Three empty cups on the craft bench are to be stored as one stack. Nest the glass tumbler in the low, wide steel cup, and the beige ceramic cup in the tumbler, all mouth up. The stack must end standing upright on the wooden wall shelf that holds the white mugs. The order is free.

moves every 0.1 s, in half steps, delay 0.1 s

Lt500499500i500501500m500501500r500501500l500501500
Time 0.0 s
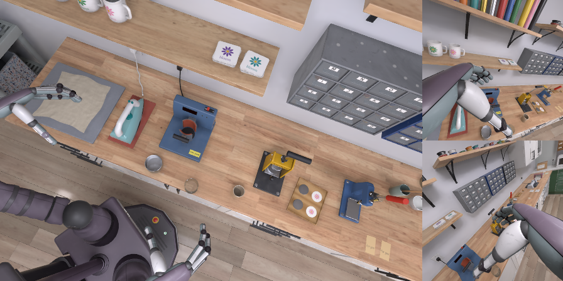C570 R496662250500557582600499501114t515476637i521609641m504609641r487610636l472611618e474702141 L417662322577561478467508406114t515524637i521391641m504391641r487390636l472389618e328713282

L511506501t500489502i500512500m500512500r500512500l501510503
L527516499500502500500t500490502
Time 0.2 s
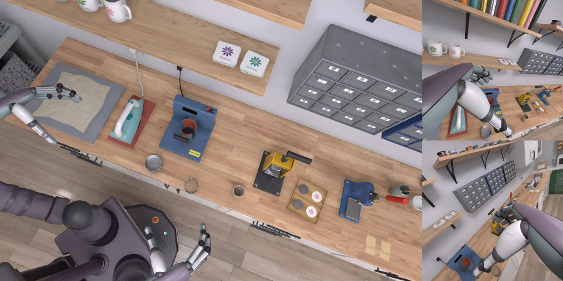C570 R496662250500557582600499501114t515476637i521609641m504609641r487610636l472611618e474702141 L418662322577561478467508406111t515521638i521395641m504394641r487394636l472393620e328713282

R503500499 L549532499501506503500t500491501i500511500m500512500r500512500l500507501
L573548499501508503500t500494500m500505500r500505500l500504500
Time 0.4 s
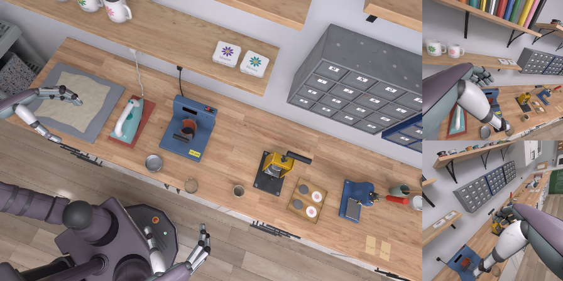C570 R496662250500557582600499501114t515476637i521609641m504609641r487610636l472611618e474702141 L421664322576561478466508406095t515514639i521403641m504403641r487403636l473399621e328713282

L594560498501512503500t500493501m500501500r500503500l500504500
L608570495501512503500t500481502i500509500m500505500l500503500
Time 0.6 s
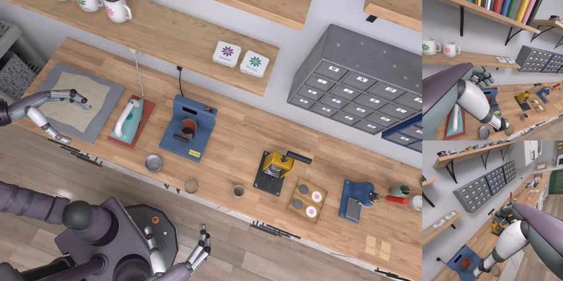C570 R496662250500557582600499501114t515476637i521609641m504609641r487610636l472611618e474702141 L428669322575562476463508407089t515510640i521405641m504405641r488405636l473402621e328713282

L615574494501512503500t499500500i500501500m500501500r500501500e512494517
L617578495500512504500t500505499
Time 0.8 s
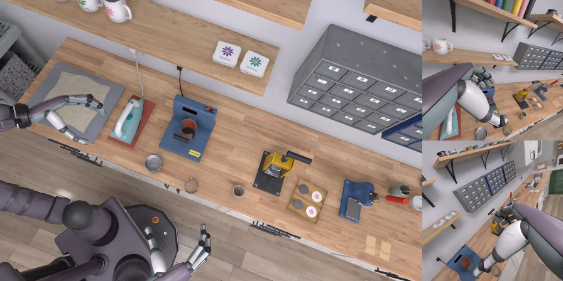C570 R496662250500557582600499501114t515476637i521609641m504609641r487610636l472611618e474702141 L437675321573562473460508409076t515500641i521410641m504408641r488405636l473403621e329713283

L618578493501512503500
L618576493503512504500
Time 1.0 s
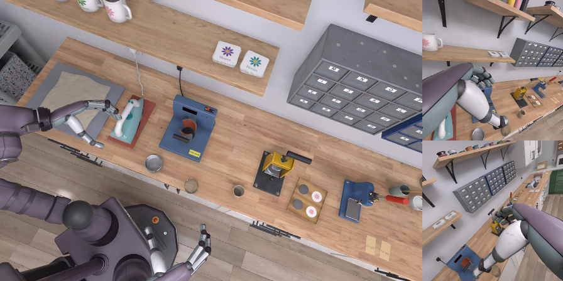C570 R496662250500557582600499501114t515476637i521609641m504609641r487610636l472611618e474702141 L447682321571563470456508410087t515509640i521407641m504406641r488406636l473403621e331712285

L617576491503512504500
R500500500 L618576489501510503500
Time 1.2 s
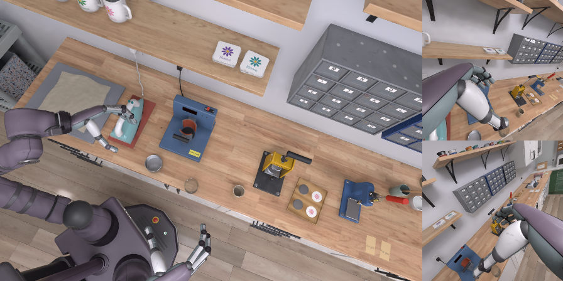C570 R496662250500557582600499501114t515476637i521609641m504609641r487610636l472611618e474702141 L456688320570564469453508412087t515509640i521406641m504406641r488406636l473403621e334709286

L616578488500510504500
L616580488500510504500e555462515
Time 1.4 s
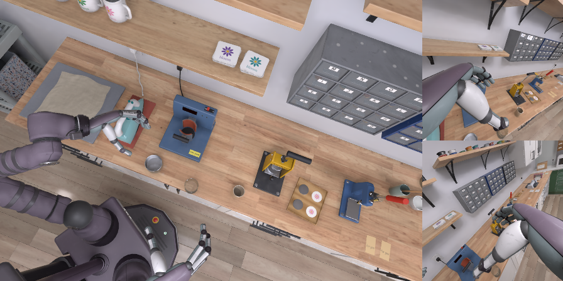C570 R496662250500557582600499501114t515476637i521609641m504609641r487610636l472611618e474702141 L466695319568565466450508414087t515509640i521406641m504406641r488406636l473403621e338706286

L615580490500510504500e561460515
L613582489501510503500e567460513
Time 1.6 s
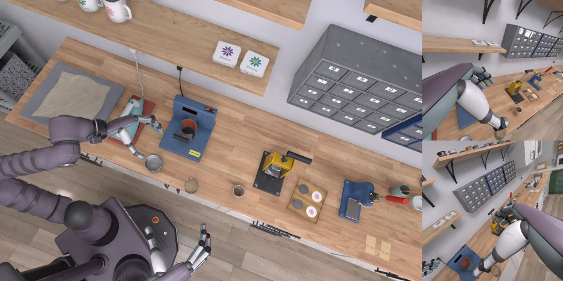C570 R496662250500557582600499501114t515476637i521609641m504609641r487610636l472611618e474702141 L475701318566566464447507415088t515509640i521406641m504406641r488406636l473403621e343703288

L612582488501508503500e574458508
L610586487500508504500
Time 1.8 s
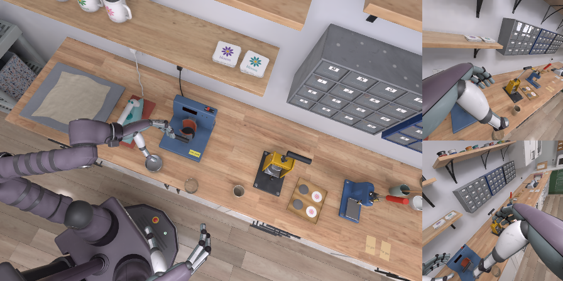C570 R496662251500557582600499501114t515476637i521609641m504609641r487610636l472611618e474702141 L485708317564567463445506417088t515509640i521406641m504406641r488406636l473403621e349700289

L610586487500508504500
L607590488500508504500
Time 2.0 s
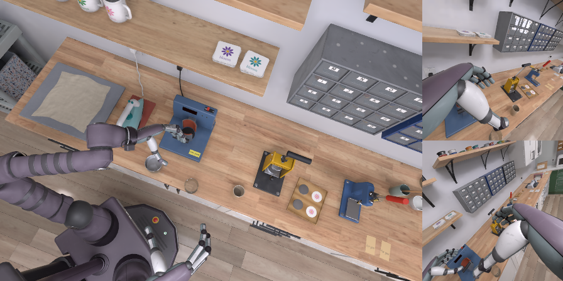C570 R496662250500557582600499501114t515476637i521609641m504609641r487610636l472611618e474702141 L494716316562568461443505418088t515509640i521406641m504406641r488406636l473403621e356696289

L604590489500508504500
L602594490500508504500
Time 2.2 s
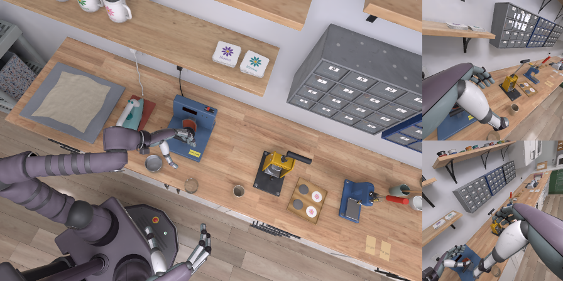C570 R497662250500557582600499500114t515476637i521609641m504609641r487610636l472611618e474702141 L503723315560569459440505420088t515509640i521406641m504406641r488406636l473403621e364693290

L600594489500510504500
L599598491500510504500
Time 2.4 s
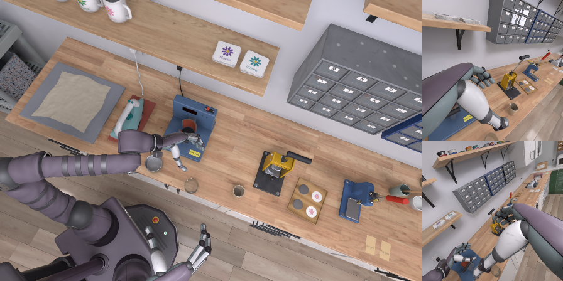C570 R497662250500557582600499500114t515476637i521609641m504609641r487610636l472611618e474702141 L511731314558570458438504422088t515509640i521406641m504406641r488406636l473403621e374690289

L597598490500510504500
L595600489500510504500
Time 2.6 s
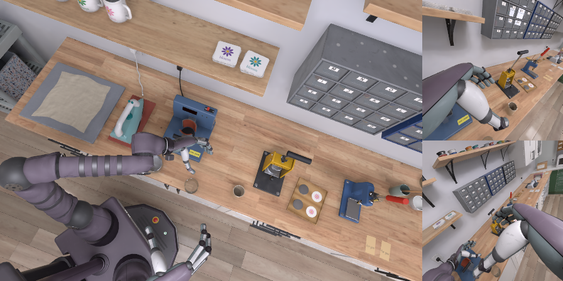C570 R497662250500557582600499500114t515476637i521609641m504609641r487610636l472611618e474702141 L519739313555571456435503424088t515509640i521406641m504406641r488406636l473403621e384688289

L592602488500510504500
L590604487500510504500
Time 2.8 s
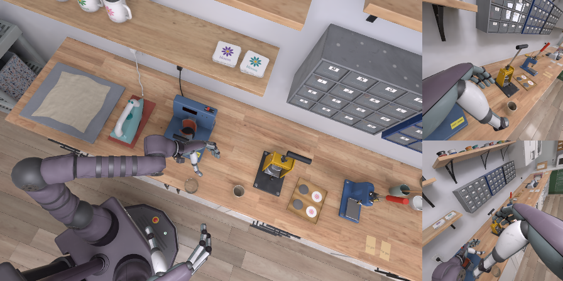C570 R497662250500557582600499500114t515476637i521609641m504609641r487610636l472611618e474702141 L527748312553572454433502426088t515509640i521406641m504406641r488406636l473403621e395688289

L589604484500512504500
L588606482500512504500
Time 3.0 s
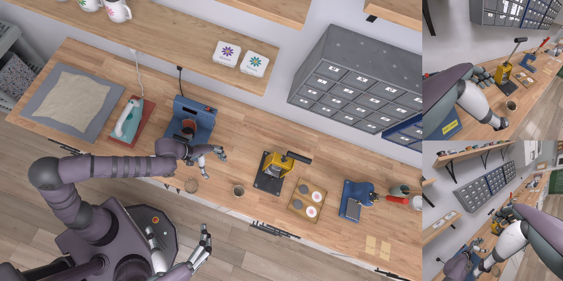C570 R497662250500557582600499500114t515476637i521609641m504609641r487610636l472611618e474702141 L535757310550572453431501428088t515509640i521406641m504406640r488406636l473403621e405690291

L585606478499514506500
L583608475499514506500
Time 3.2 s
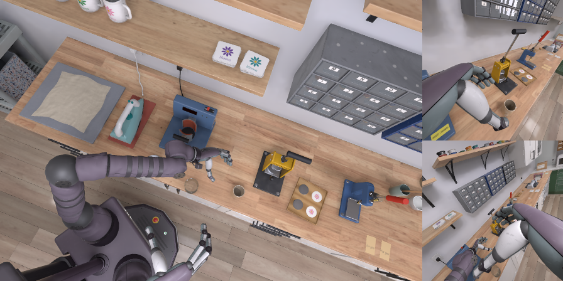C570 R497662250500557582600499501114t515476637i521609641m504609641r487610636l472611618e474702141 L542766309547573450428499431088t515509640i521406641m504406641r488406636l473403621e414693294

L582608472501516507500
L580608471501516507500
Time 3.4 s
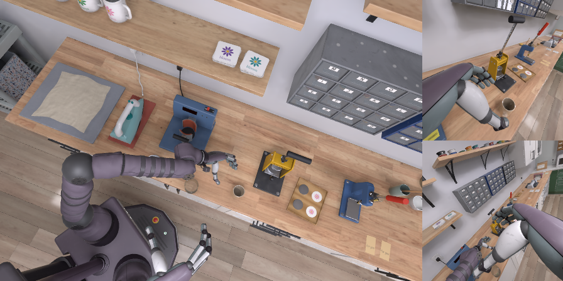C570 R497662251500557582600499501114t515476637i521609641m504609641r487610636l472611618e474702141 L549775306543574448425497434088t515509640i521406641m504406641r488406636l473403621e423697297

L576604474502516505500
L570598478502514505500
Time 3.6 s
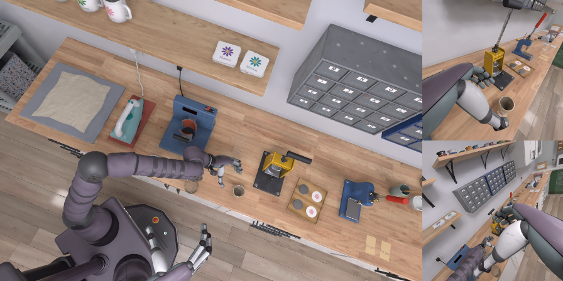C570 R497662250500557582600499501114t515476637i521609641m504609641r487610636l472611618e474702141 L555784304538575447422496438088t515509640i521406641m504406641r488406636l473403621e432703299

L554584483503512504500
L536568490501508503500
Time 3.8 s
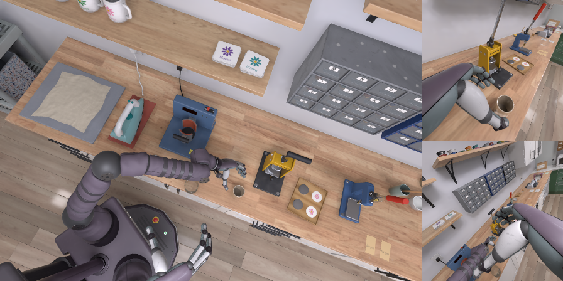C570 R497662251500557582600499501114t515476637i521609641m504609641r487610636l472611618e474702141 L561792302535576446419495441088t515509640i521406641m504406641r488406636l473403621e439708301

L517544497
L504524502500502500500
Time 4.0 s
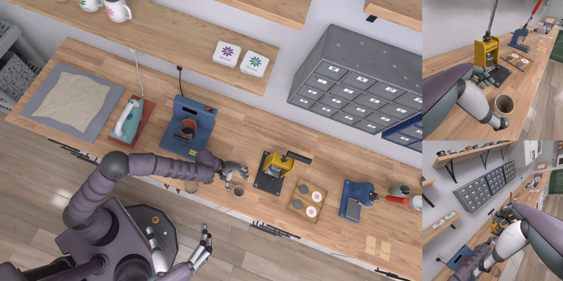C570 R497662250500557582600499501114t515476637i521609641m504609641r487610636l472611618e474702141 L563797302533577445418494443088t515509640i521406641m504406641r488406636l473403621e442712303

R496498500
hold
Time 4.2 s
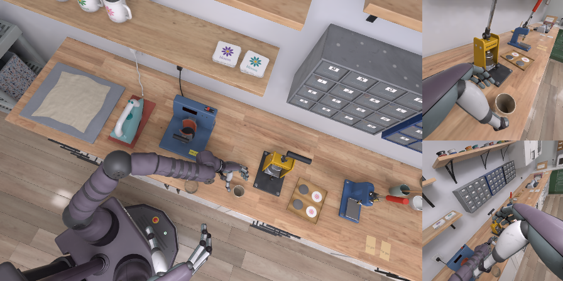C570 R497662250500557582600499501114t515476637i521609641m504609641r487610636l472611618e474702141 L563798302533577445418495443088t515509640i521406641m504406641r488406636l473403621e442712303

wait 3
L496496500
hold
hold
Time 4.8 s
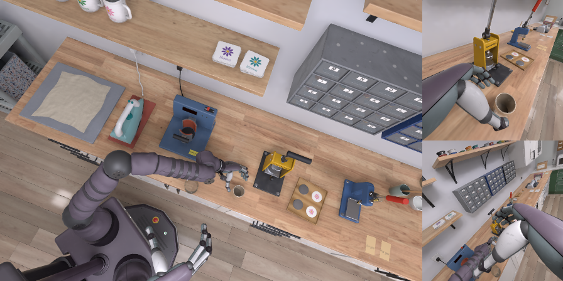C570 R497662250500557582600499501114t515476637i521609641m504609641r487610636l472611618e474702141 L563798302533577445418495443088t515509640i521406641m504406641r488406636l473403621e442712303

hold
L496498498
L502508492
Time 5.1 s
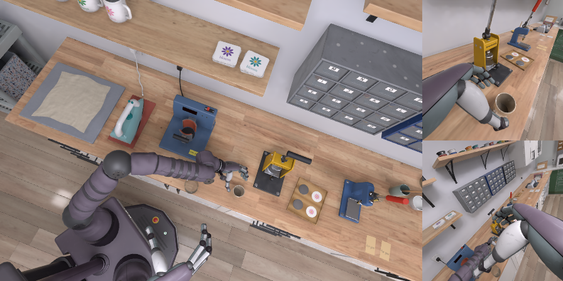C570 R497662250500557582600499501114t515476637i521609641m504609641r487610636l472611618e474702141 L563798302533577445418495443088t515509640i521406641m504406641r488406636l473403621e442712303

L505518485
L510532478
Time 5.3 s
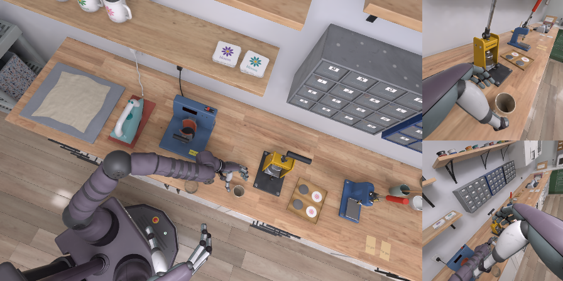C570 R497662250500557582600499501114t515476637i521609641m504609641r487610636l472611618e474702141 L563799301533577445418495443088t515509640i521406641m504406641r488406636l473403621e443713303

L512536475
L512534475
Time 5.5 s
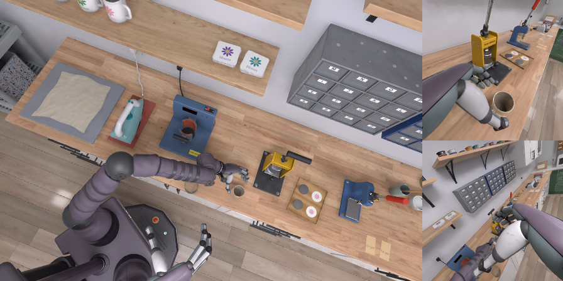C570 R497662250500557582600499501114t515476637i521609641m504609641r487610636l472611618e474702141 L564802299533577445418495443088t515509640i521406641m504406641r488406636l473403621e445714302

L508530479
L504518486
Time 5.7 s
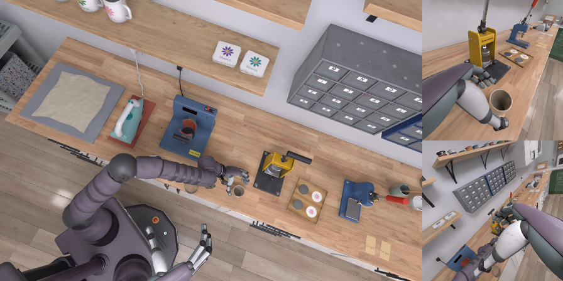C570 R497662250500557582600499501114t515476637i521609641m504609641r487610636l472611618e474702141 L565805297533577445418495443088t515509640i521406641m504406641r488406636l473403621e447715301

hold
hold
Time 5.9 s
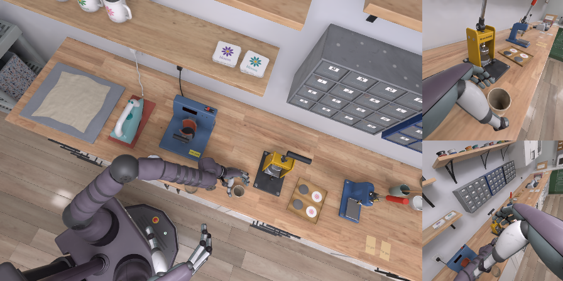C570 R497662250500557582600499501114t515476637i521609641m504609641r487610636l472611618e474702141 L566806296533577445418495443088t515509640i521406641m504406641r488406636l473403621e448716300

hold
Lt501491500i500508500
Lt503481502i501516500
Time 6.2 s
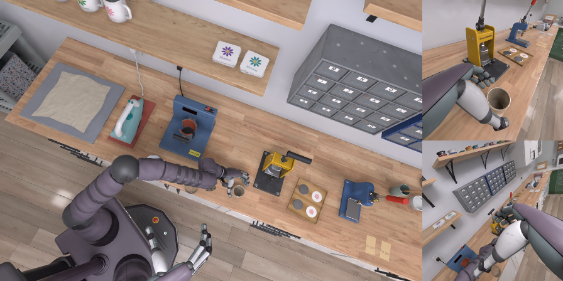C570 R497662250500557582600499501114t515476637i521609641m504609641r487610636l472611618e474702141 L566806296533577445418495443085t515507640i521408641m504406641r488406636l473403621e448716300

Lt504470503i502513502
Lt503474501i501511502
